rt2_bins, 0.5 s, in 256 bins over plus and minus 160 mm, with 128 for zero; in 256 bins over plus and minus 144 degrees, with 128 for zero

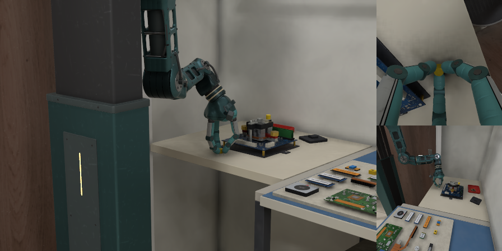R 389 42 15, 0 0 -100, -44 90 0, 10, tips 0 -14 152, 11 6 151, -11 6 151. Base. Camera -990 -1037 496, 73 64 -23, 66 -75 -1

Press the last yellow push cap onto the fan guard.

0 159 114 179 128 128 124 255 128 128 128 128 128 128 128 128 128 128 128 128
